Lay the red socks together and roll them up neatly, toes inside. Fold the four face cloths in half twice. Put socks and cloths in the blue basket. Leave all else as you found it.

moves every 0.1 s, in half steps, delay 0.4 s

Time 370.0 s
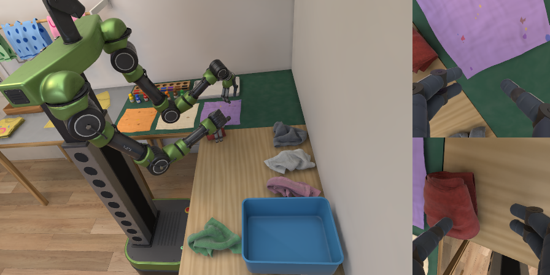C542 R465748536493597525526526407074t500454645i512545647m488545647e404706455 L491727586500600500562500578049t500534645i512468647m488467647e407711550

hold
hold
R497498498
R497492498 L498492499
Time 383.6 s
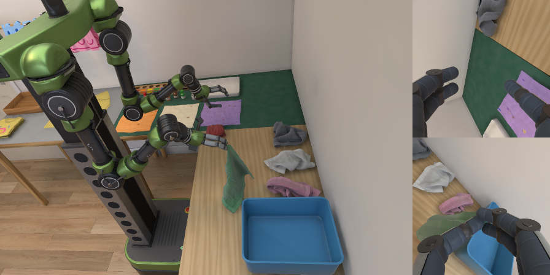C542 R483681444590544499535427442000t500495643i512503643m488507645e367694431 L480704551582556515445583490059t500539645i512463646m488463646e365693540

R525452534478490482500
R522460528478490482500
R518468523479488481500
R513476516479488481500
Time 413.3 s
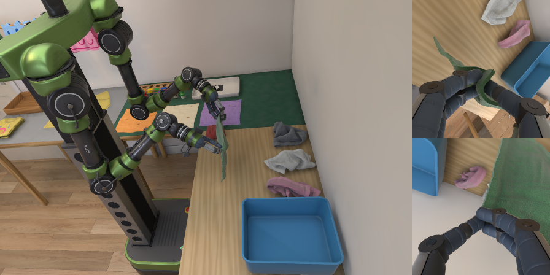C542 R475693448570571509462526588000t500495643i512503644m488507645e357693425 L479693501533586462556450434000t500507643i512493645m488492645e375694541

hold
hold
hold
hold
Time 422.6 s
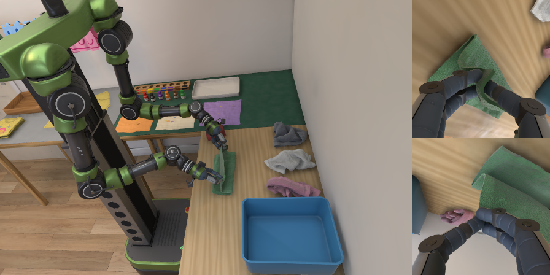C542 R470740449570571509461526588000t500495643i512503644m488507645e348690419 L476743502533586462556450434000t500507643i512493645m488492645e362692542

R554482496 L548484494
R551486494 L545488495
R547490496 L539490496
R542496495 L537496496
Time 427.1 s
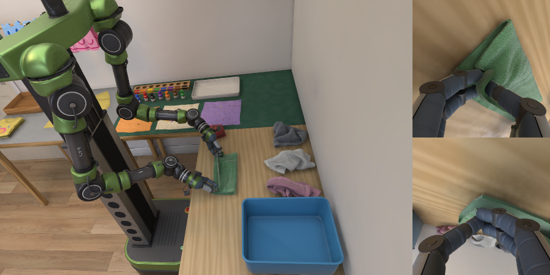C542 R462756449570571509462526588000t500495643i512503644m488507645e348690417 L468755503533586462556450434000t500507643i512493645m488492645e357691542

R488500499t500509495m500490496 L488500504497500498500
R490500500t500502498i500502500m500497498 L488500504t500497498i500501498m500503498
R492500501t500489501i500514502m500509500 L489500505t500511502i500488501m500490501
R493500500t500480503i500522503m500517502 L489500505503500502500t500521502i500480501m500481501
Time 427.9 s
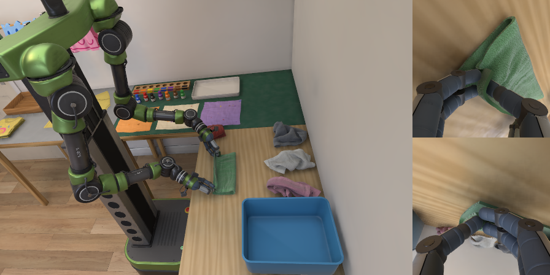C542 R458757449570571509462527588002t500490643i512509645m488511645e346689415 L464756504534585460555447435006t500512644i512488645m488488645e354690542

R494496498 L492500504510500510500
R494496501 L492500504511500508500
R494496501 L492500504513500509500
R492496501 L491500503512500511500
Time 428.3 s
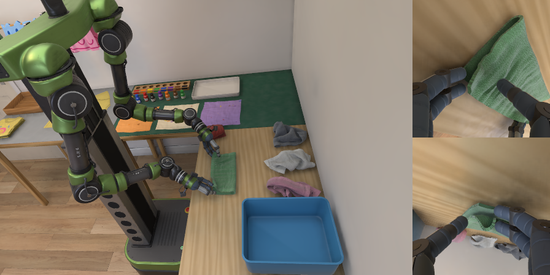C542 R457757449570571509462526588034t500474646i512525647m488525646e346689414 L463756505530589465557454432040t500529645i512472646m488472647e353690542

R487494501 L491500503510500510500
R483494500 L489502505510500510500
R480492501 L488504506511500508500
R477492501 L487506505511500508500
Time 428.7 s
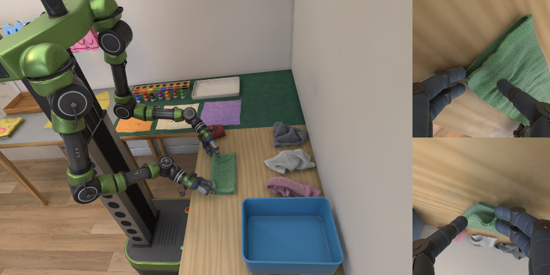C542 R456756448570571509462526588035t500474646i512525647m488526646e345689414 L461756506525592471560462429040t500529645i512472646m488472647e354690543

R479490502 L488506504511500508500
R482490502 L489504505510500510500
R487488501 L492502504510500510500
R492486501 L492498504
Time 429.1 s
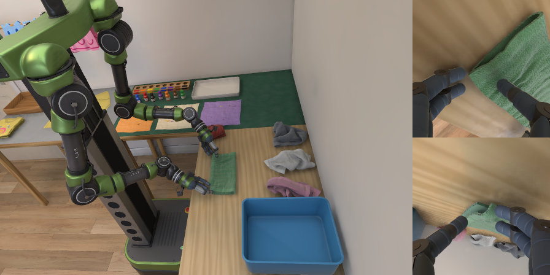C542 R453755449570571509462527588035t500474646i512525647m488526646e344688412 L459757507520595477562470427040t500529645i512472646m488472647e354691544

R496484499 L492492504
R498480499 L491484506
R500476497 L491476506
R498472496 L494468505
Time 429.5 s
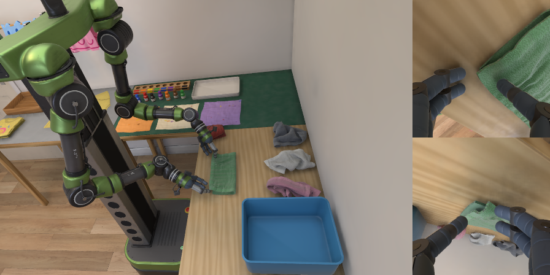C542 R451753449570571509462527588035t500474646i512525647m488526646e343687409 L458758508514598483563478426040t500529645i512472646m488472647e355691545

R499470494 L494462505
R499468494 L497456505
R499468494 L497456505
R498476496 L498468503
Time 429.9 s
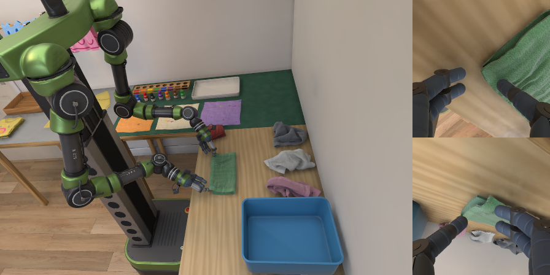C542 R450750449570571509462526588035t500474646i512525647m488526646e342686408 L456755509514598484563479425040t500529645i512472646m488472647e354690545

hold
L499494502
hold
hold
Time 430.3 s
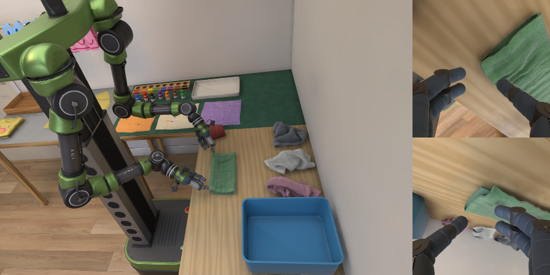C542 R450744448570571509462526588035t500474646i512525647m488526646e340686407 L456748510514598484563479425040t500529645i512472646m488472647e352690545

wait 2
R508498510501506508500t500499500i500501500m500501500 L500482510
R513494519503512517500t500498500i500502500 L505464521
R519492528506516523500 L508450527
R518494530506518526500t500498500i500502500m500502500 L511448530
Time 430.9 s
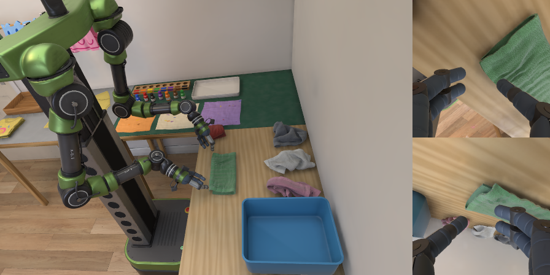C542 R450744447570571509462526588035t500474646i512525647m488526646e339685407 L456746510514598484563479425040t500529645i512472646m488472647e352690545

R520496531505518528500 L513452531
R521496529503518527500t500498500i500502500m500502500 L514456532
R521496529503518527500i500501500 L514462532
R521496529505518528500i500502500m500502500 L516468533
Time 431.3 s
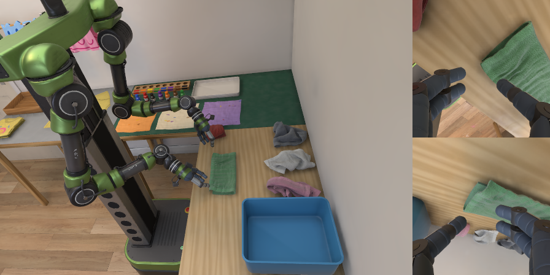C542 R452743450563577506466521591038t500472646i512527647m488526646e343687410 L457740513514598484563479425040t500529645i512472646m488472647e352690544

R523496530506518526500i500501500 L518474534502502501500
R523496530506518526500t500498500i500502500m500502500 L520478534502504501500
R522498532504518525500 L523480533502506501500
R523498533503518527500 L525482534502508501500
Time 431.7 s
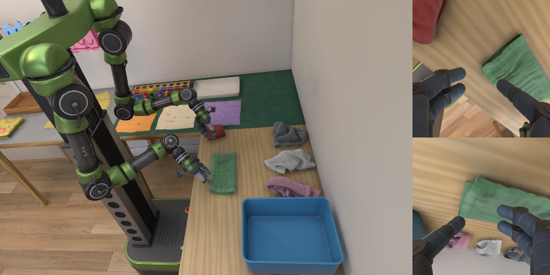C542 R456743456551586502473514595041t500470646i512529647m488528646e353691418 L459733519514598484563479425040t500529645i512472646m488472647e354691541

R525500534504518525500 L526484535502508501500
R528504537504516522500t500499500i500501500m500501500 L528484534502506501500
R530510541504514522500 L532484534502506501500
R532516542505514521500t500499500i500501500m500501500 L533486533502506501500
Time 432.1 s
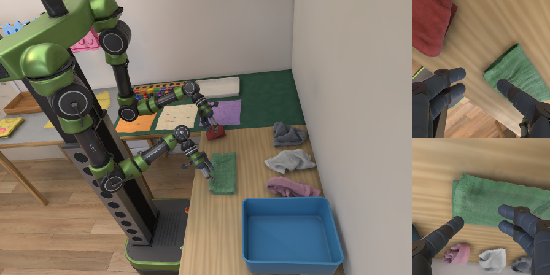C542 R460743461537593500482507598045t500468646i512530647m488530647e364693427 L463729525513598484561480424040t500529645i512472646m488472647e359692539

R534520543505514521500m500501500 L536486535503508500500
R534524543503516519500t500499500i500501500m500501500 L539488535503508500500
R531526539502514521500m500501500 L541488536502508501500
R528526534505514521500t500499500i500502500m500502500 L543490537502508501500
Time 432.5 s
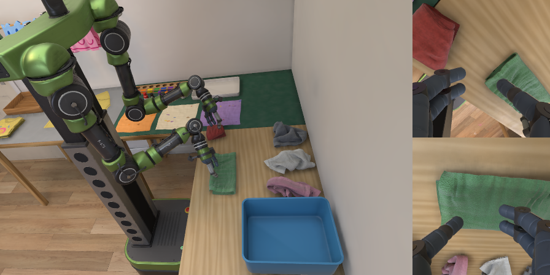C542 R465744468523597499491503600046t500468646i512531647m488531647e377693436 L469727531511598484558481421040t500529645i512472646m488472647e367693539

R522526525505514521500 L545492536
R515524517503514519500m500501500 L547492538500506500500
R507522507502510514500 L548494536500508500500
R500522503 L546494535
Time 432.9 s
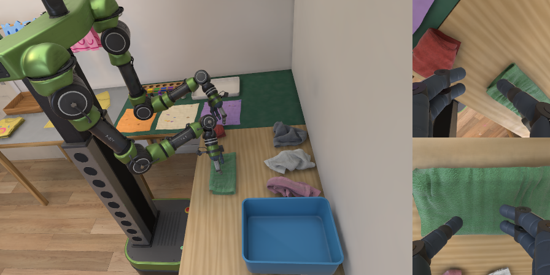C542 R470749475511599500500500600048t500467646i512532647m488532646e390690445 L476725537510598485554482418040t500529645i512472646m488472647e377694541

R498522499 L533496523503504500500
R498522499 L515496510
R498522499
R497520498
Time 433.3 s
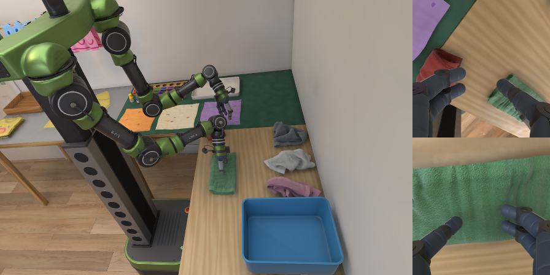C542 R473753478500600501507499600049t500466646i512533647m488533646e400686450 L484724544509598484551482416040t500529645i512472646m488472647e388693544

R497514498
R498510499
hold
Rt500499500
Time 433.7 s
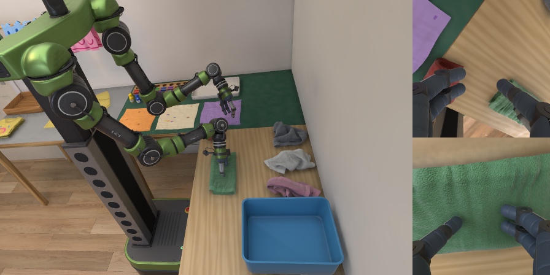C542 R473757478500600502508498600049t500466646i512533647m488533646e402686450 L488724546509599485550483415040t500529645i512472646m488472647e393692545

L498498499
hold
hold
Rt500502500i500498500m500499500
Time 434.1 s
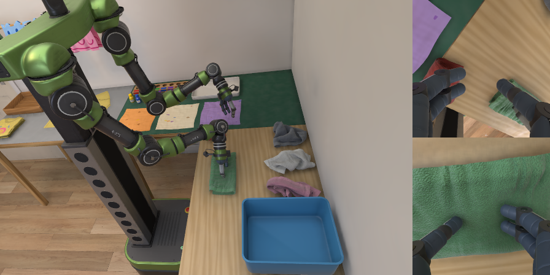C542 R473759478500600502508498600049t500466646i512533647m488533646e402686451 L488724546509599485550483415040t500529645i512472646m488472647e393692545

Rt500506499i500496499m500496500
Rt500509498i500493499m500493499
Rt500509498i500492499m500493499
Rt500508499i500493499m500493499
Rt500506499i500494499m500494499
Rt500506499i500494499m500494499
Rt500505499
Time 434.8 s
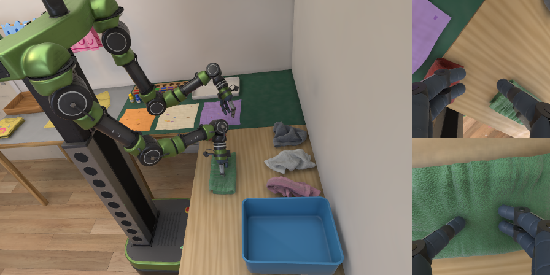C542 R473759478500600502508498600040t500472644i512529646m488529646e402686451 L488724546509599485550483415040t500529645i512472646m488472647e393692545

Ri500495500m500496500
R498502499t500503500m500496500
Rt500503500i500496500
R498500499t500504500i500496500m500496500
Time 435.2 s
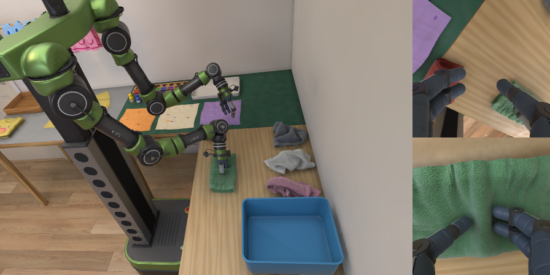C542 R473759478500600502508498600026t500479643i512522645m488522645e402686451 L488724546509599485550483415040t500529645i512472646m488472647e393692545

hold
Rt500504500i500496500m500496500
Ri500496499
Rt500504499i500496499m500496499
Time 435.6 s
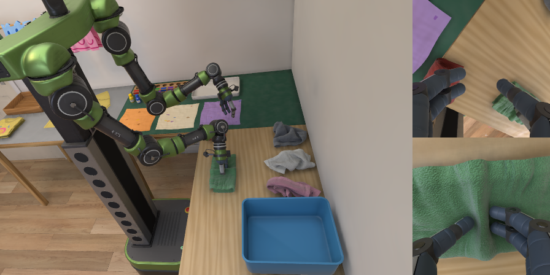C542 R473759478500600502508498600018t500483643i512518645m488518645e402686451 L488724546509599485550483415040t500529645i512472646m488472647e393692545

Rt500504499i500496499m500496499
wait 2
Ri500497500m500497500
hold
Rt500503500
Ri500497499m500496499
Rt500504499i500496499
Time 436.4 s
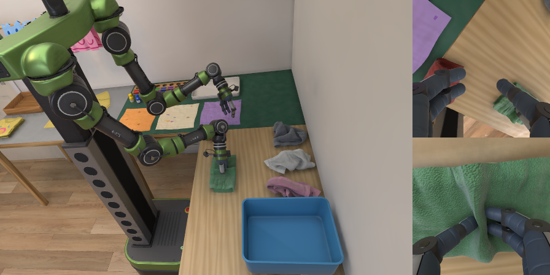C542 R473759478500600502508498600009t500488643i512513645m488514645e402686451 L488724546509599485550483415040t500529645i512472646m488472647e393692545

Rm500496499
Rm500496499
Rt500504499
Ri500496499m500496499
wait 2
R497488498501496498500m500495499
R498474496502490497500
R496464495505486496500t500505499i500496499
R496458495505486496500i500495499
R495458494505486496500
R496460495503486495500t500505498m500495499
